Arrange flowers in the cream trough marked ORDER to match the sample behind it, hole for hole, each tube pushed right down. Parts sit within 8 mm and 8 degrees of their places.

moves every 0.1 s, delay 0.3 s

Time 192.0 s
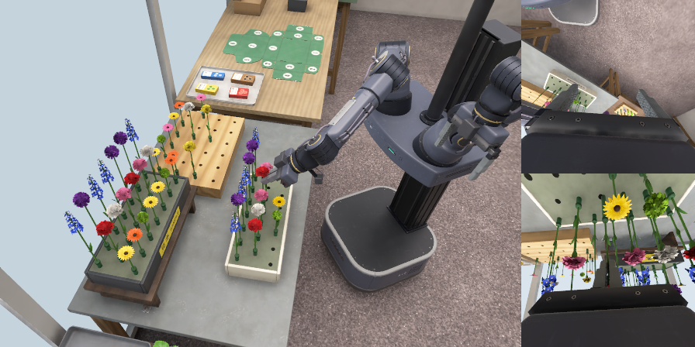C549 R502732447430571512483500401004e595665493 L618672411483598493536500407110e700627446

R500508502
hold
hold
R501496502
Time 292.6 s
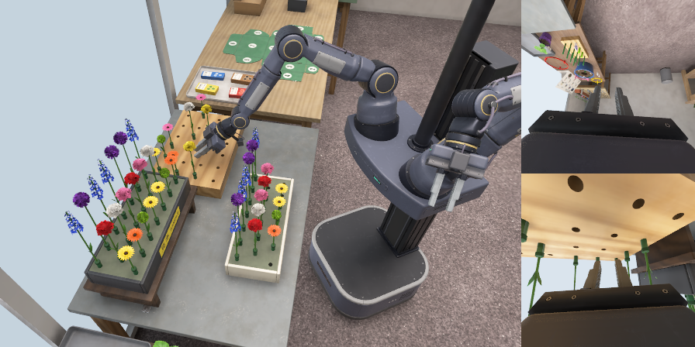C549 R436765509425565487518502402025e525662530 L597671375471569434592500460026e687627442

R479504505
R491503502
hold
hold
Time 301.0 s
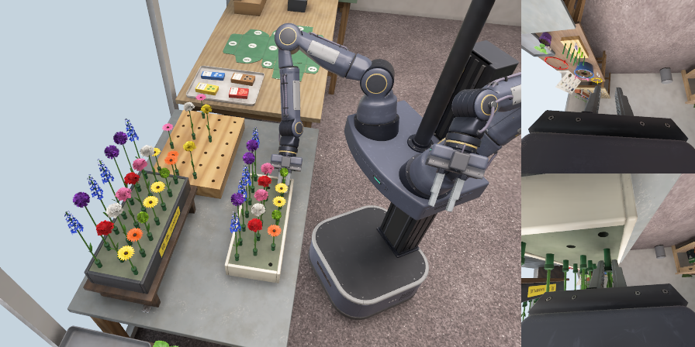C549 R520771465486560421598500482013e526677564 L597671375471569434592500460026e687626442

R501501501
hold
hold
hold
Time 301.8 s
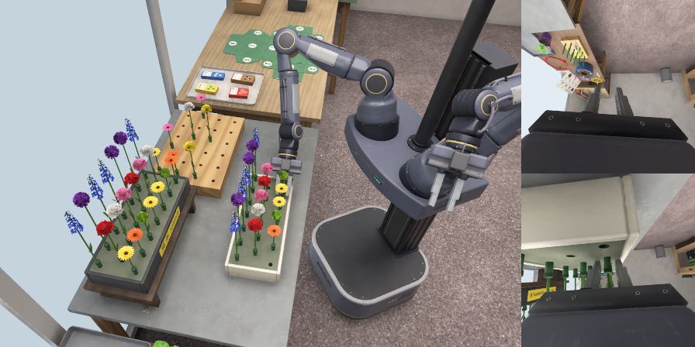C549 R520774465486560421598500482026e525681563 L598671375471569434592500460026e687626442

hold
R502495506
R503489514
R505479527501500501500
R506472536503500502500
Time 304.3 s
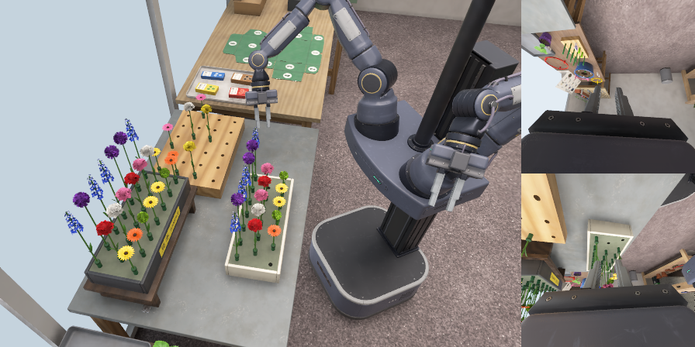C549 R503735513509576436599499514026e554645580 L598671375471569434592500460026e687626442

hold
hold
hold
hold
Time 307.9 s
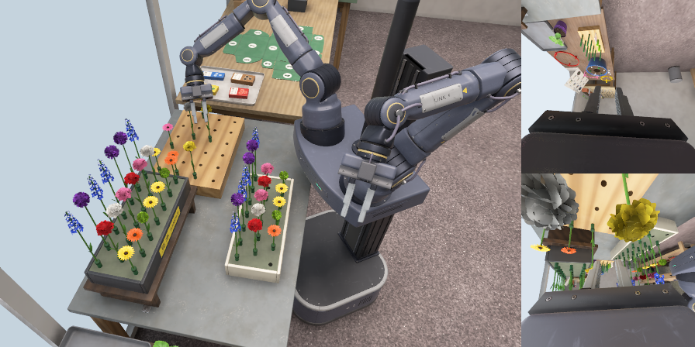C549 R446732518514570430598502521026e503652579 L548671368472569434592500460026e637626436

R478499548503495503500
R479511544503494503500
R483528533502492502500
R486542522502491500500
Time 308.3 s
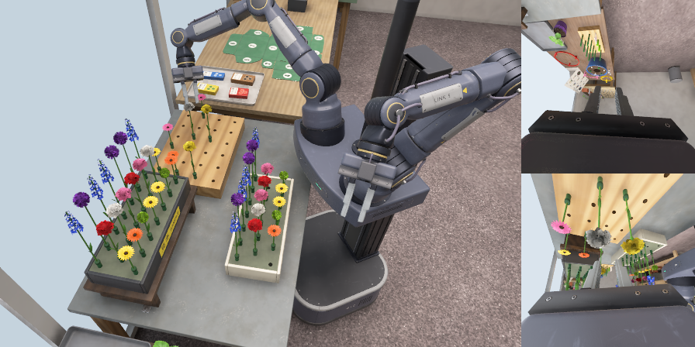C549 R437726538514573433597505526026e501655580 L548671368472569434592500460026e637626436

R491552509502490499500
R495554500501490498500
R499553494501490496500
R501546491501491496500
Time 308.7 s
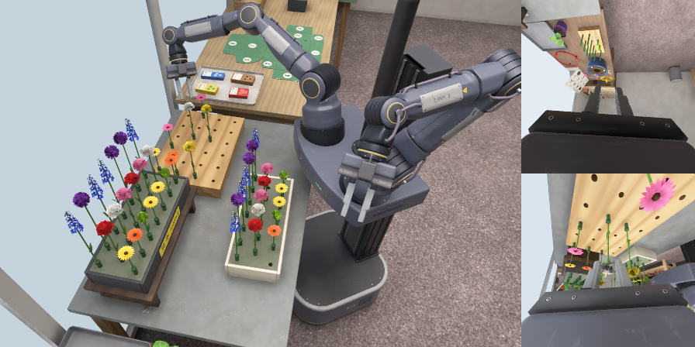C549 R429736553519575437593506536026e492670579 L548671368472569434592500460026e637626436

R503534490500494497500
R504520492500497499500
R503508496
R502501498
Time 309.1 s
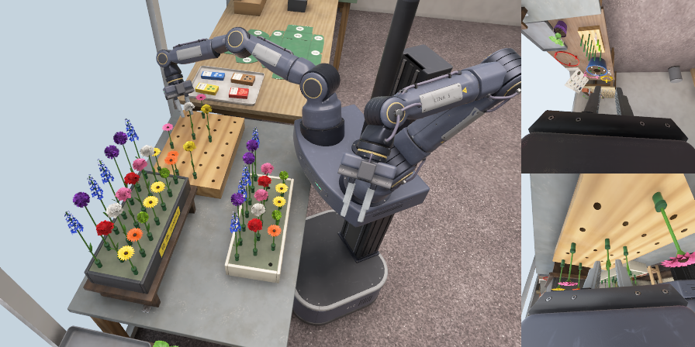C549 R428758552532575442587501549026e482688573 L548671368472569434592500460026e637626436

hold
hold
hold
hold
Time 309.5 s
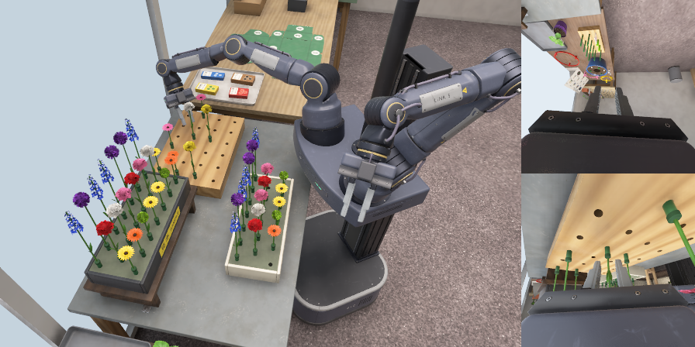C549 R428763550534574442586500551026e481692571 L548671368472569434592500460026e637626436

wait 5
R505507493
R509516486
R513523481
R512523481500500500490
R510518485
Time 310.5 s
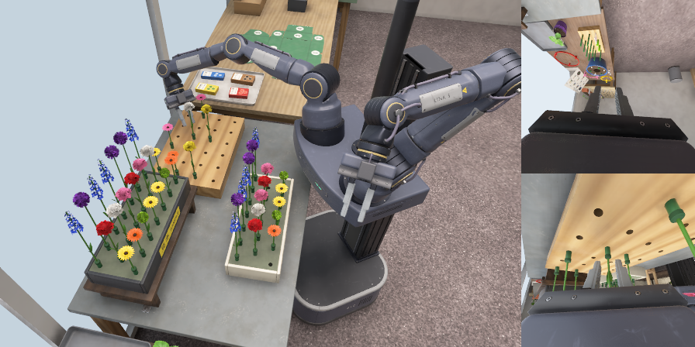C549 R429765548534574442586500551026e481692571 L548671368472569434592500460026e637626436

R506510491
R503503497
hold
hold
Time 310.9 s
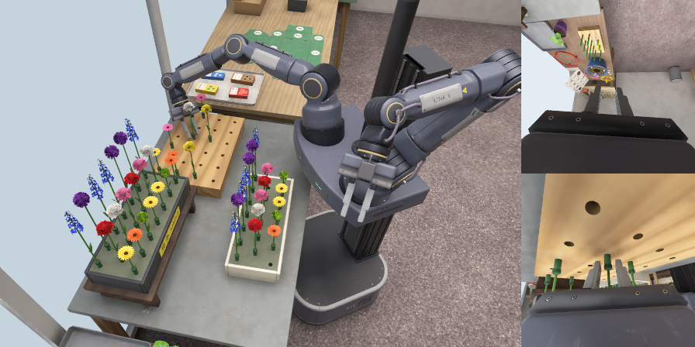C549 R433774541534574442586500551019e482693573 L548671368472569434592500461026e637626436

hold
hold
R501499500500500500497
hold
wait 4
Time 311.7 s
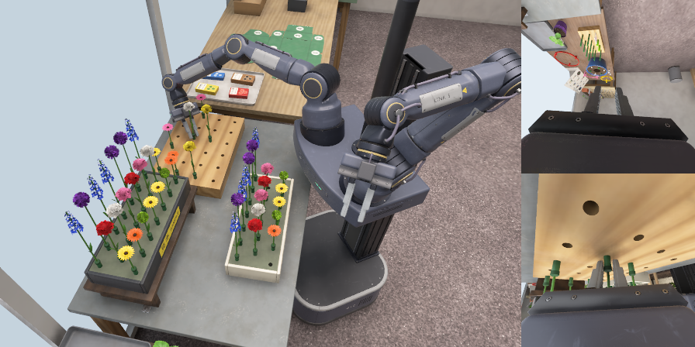C549 R434775541534574442586500551016e482693573 L548671368472569434592500460026e637626436

R501494499
R501486499
R501476500
R501468500
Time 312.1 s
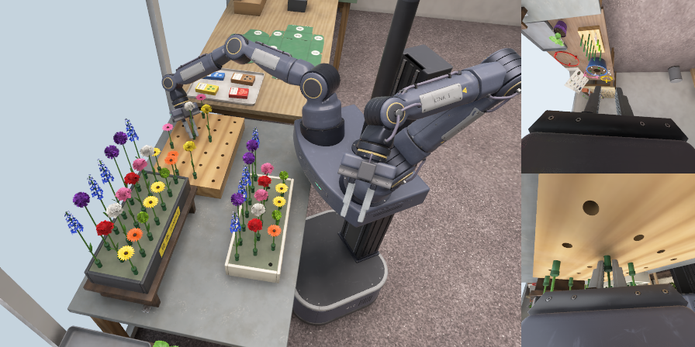C549 R434774541534574442586500551014e482693573 L548671368472569434592500460026e637626436

R501468500
R501474499
R501485499
R501492499
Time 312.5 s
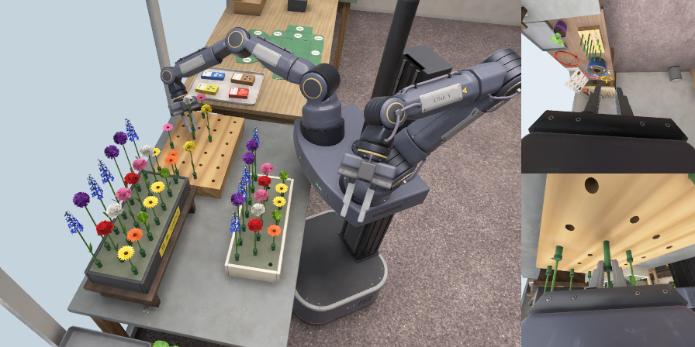C549 R433765541534574442586500551013e483687574 L548671368472569434592500461026e637626436

R501497500
hold
hold
hold
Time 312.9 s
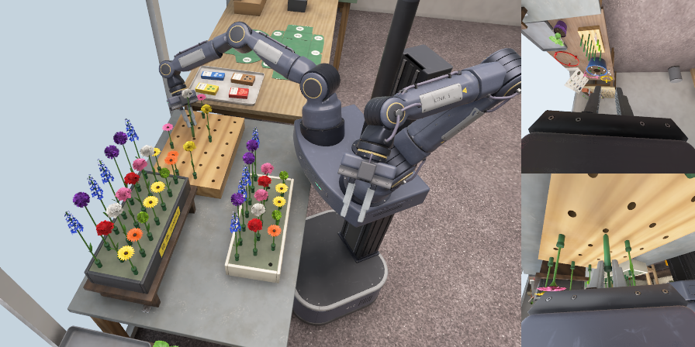C549 R433759541534574442586500551013e484682574 L548671368472569434592500461026e637626436

R502493500
R503484501500501500500
R508472506500505500500
R514463513500509501500
R522459519500514501500e537458524
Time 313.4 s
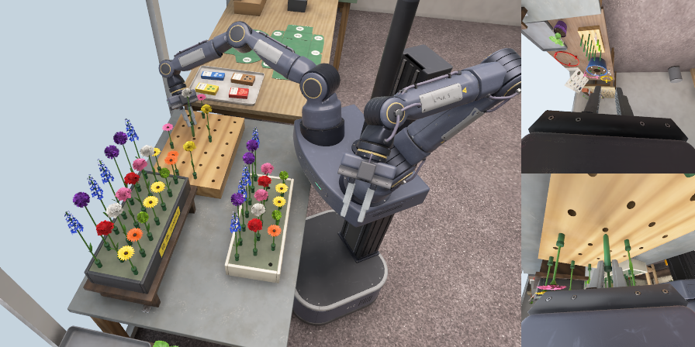C549 R434758541534574442586500551013e484681574 L548671368472569434592500460026e637626436

R529458521500517500500e546453523
R535459516500518499500e551450517
R537461507500517500500
R538461495500517500500
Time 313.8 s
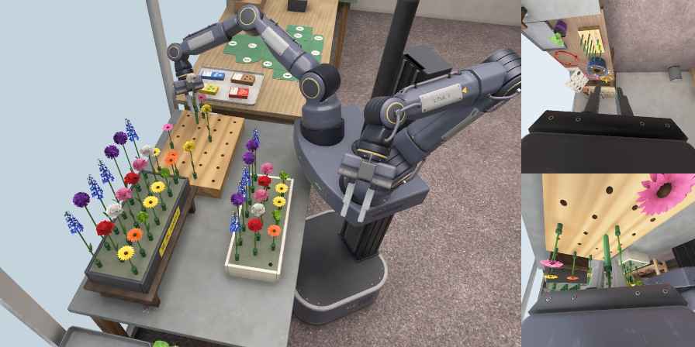C549 R440743547525574438593500537013e494668581 L548671368472569434592500461026e637626436

R537462485500515500500
R532465477500513499500
R526469474499511500500
R517478478499507500500
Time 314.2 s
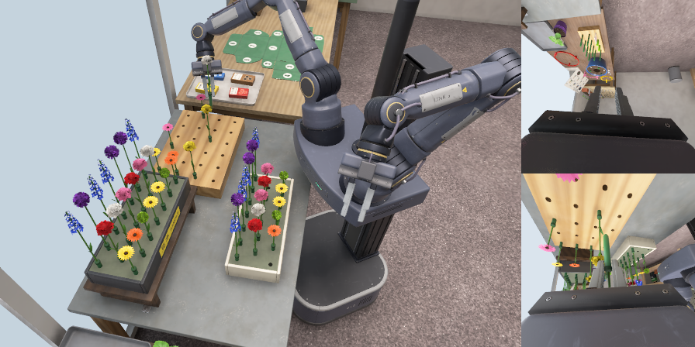C549 R455727548509575434599500513013e515647584 L548671368472569434592500461026e637626436

R511486485500504500500
R505493493
hold
hold
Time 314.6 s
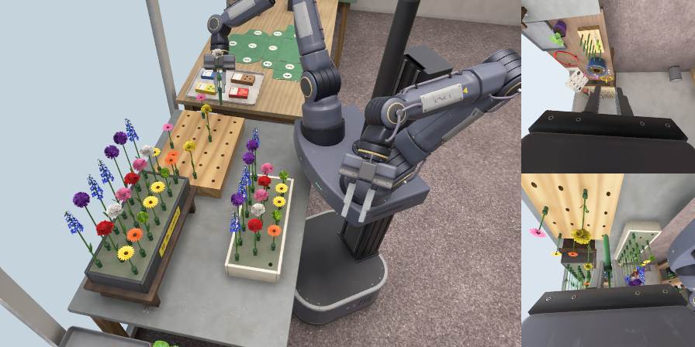C549 R464716539499575433600501500013e529630574 L548671368472569434592500461026e637626436

hold
hold
hold
hold
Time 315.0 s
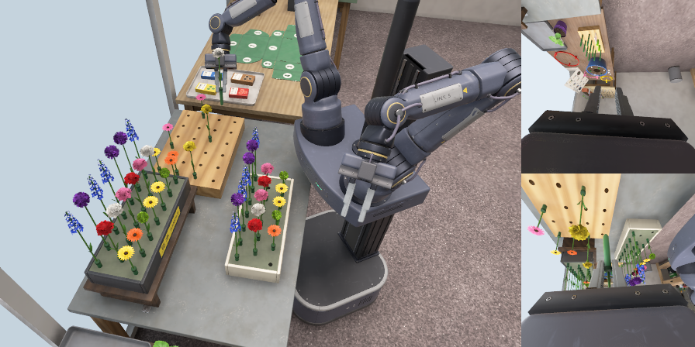C549 R465715538499575433600500499013e530628571 L548671368472569434592500460026e637626436

R500500500
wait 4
B500501500
B501503500
B501504500
B501506500
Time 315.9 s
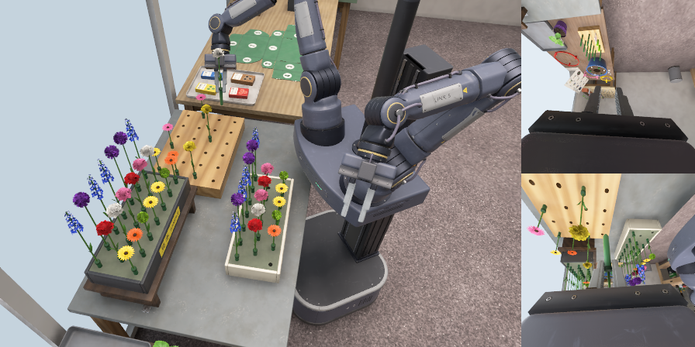C549 R465716538499575433600500499013e530628572 L548671368472569434592500460026e637626436

B501507500
B502508500
B502508500
B502510500
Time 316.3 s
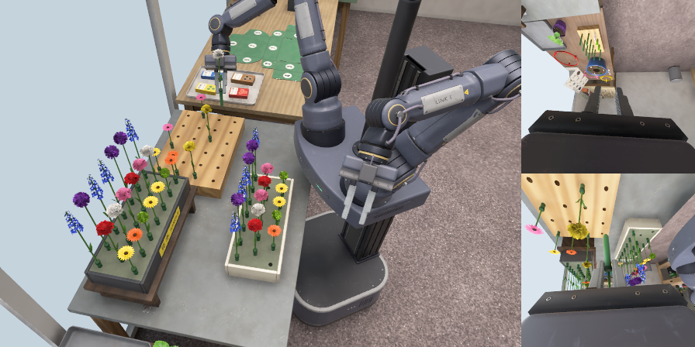C549 R465716536499575433600500499013e530628570 L548671367472569434592500461026e638626434

B502510499
B502511499
B502511500
B502511500
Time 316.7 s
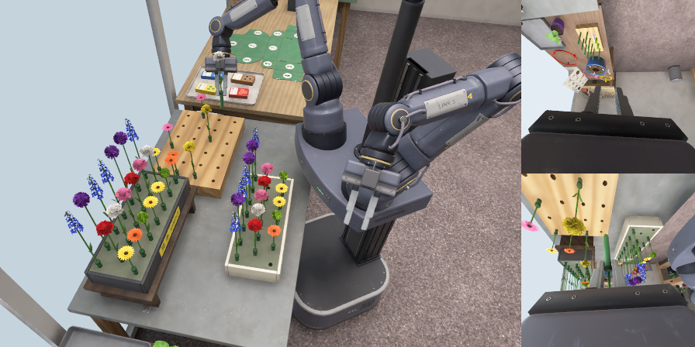C549 R466716533499575433600500499013e531628567 L549671363472569434592500460026e638626431

B502510500
B502510500
B502510500
B502509500
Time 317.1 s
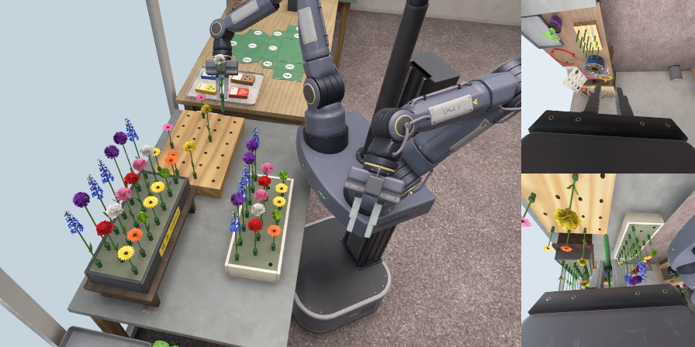C549 R467716528499575433600500499013e532628562 L550671358472569434592500460026e639626426

B502508500
B501506500
B501505499
B501504500
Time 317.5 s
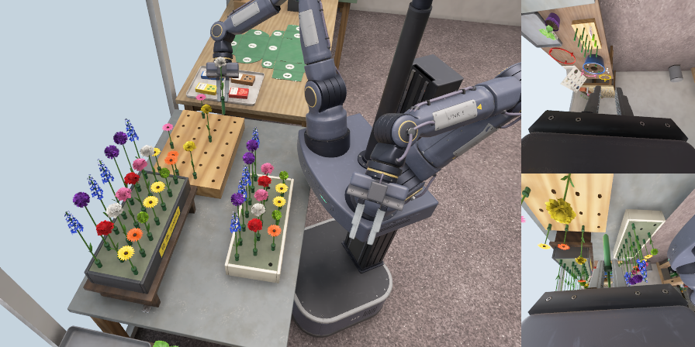C549 R467716524499575433600500499013e533628558 L550671354472569434592500460026e640626422

hold
hold
hold
B500502499
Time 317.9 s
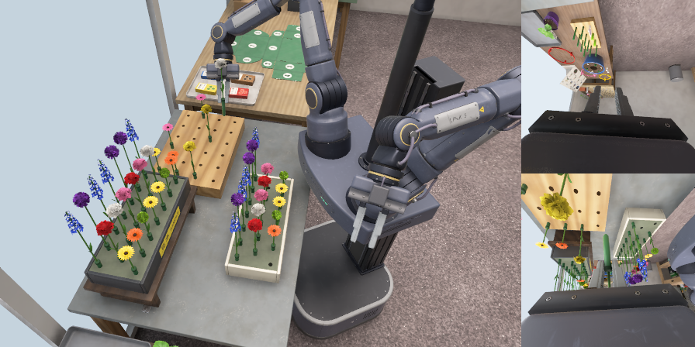C549 R468716522499575433600500499013e533628556 L551671352472569434592500460026e640626420

B500504499
B501505500
B501506500
B502507500
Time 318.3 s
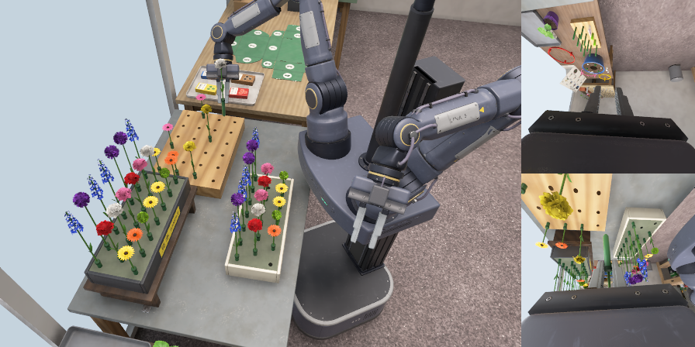C549 R468716522499575433600500499013e533628556 L551671352471569434592500460026e640626419

B502508500
B502508500
B501509500
B502510500
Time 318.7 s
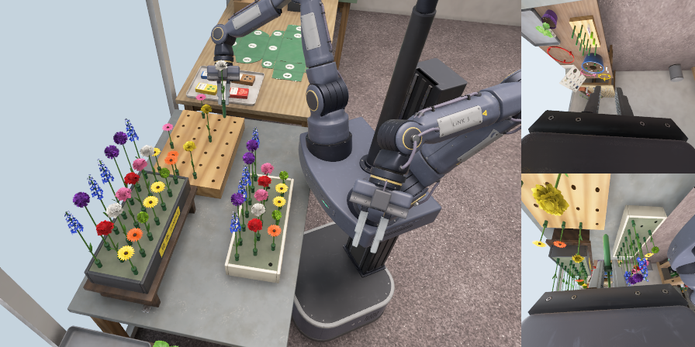C549 R468716520499575433600500499013e534628553 L551671349471569434592500460026e641626417

B502511500
B502511499
B502511499
B503511500
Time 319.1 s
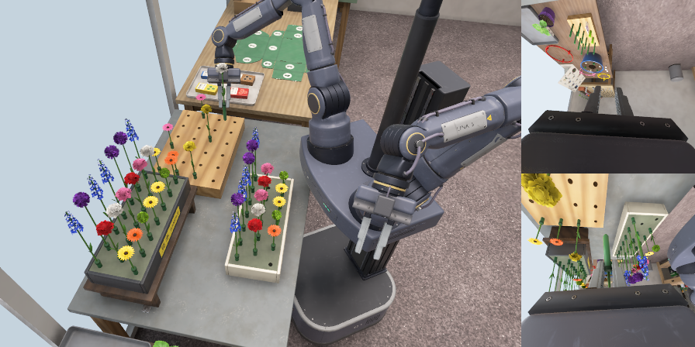C549 R469716516499575433600500499013e534628550 L552671346471569434592500460026e641626413

B502511500
B502510500
B502509500
B502509500
